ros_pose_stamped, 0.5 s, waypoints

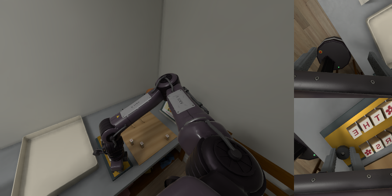R 391 -176 44, 0 0 -100, 74 -67 0, 28. L 444 267 292, 0 0 -100, 67 -75 0, 110. Base. Camera 114 -66 668, 54 -61 -58, -75 -66 0
right_pose: {position: {x: 0.3913, y: -0.1756, z: 0.0441}, orientation: {x: 0.914, y: 0.406, z: 0.000, w: 0.003}}
right_gripper: {position: 0.0277}
left_pose: {position: {x: 0.4437, y: 0.2671, z: 0.2919}, orientation: {x: -0.934, y: -0.356, z: 0.001, w: 0.000}}
left_gripper: {position: 0.1100}
base: {forward: 0.0000, left: 0.0000, turn_left: 0.000}

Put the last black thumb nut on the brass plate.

right_pose: {position: {x: 0.3911, y: -0.1749, z: 0.0433}, orientation: {x: 0.994, y: -0.108, z: 0.000, w: 0.003}}
right_gripper: {position: 0.0000}
left_pose: {position: {x: 0.4435, y: 0.2673, z: 0.2918}, orientation: {x: -0.934, y: -0.356, z: 0.001, w: 0.001}}
base: {forward: 0.0001, left: 0.0000, turn_left: 0.000}
